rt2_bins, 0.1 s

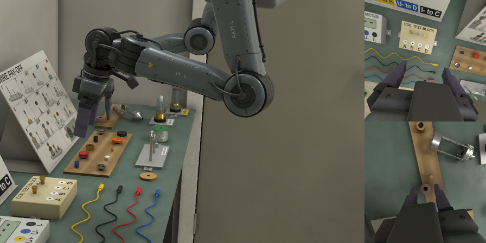R 552 -335 51, 5 -29 -95, -98 -18 0, 46. L 323 261 196, 19 5 -98, 25 -97 0, 94. Base. Camera -297 1542 641, 27 -92 -29, -95 -30 6

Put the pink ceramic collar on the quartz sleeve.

0 128 128 122 128 128 128 131 128 128 128 128 128 128 0 128 128 128
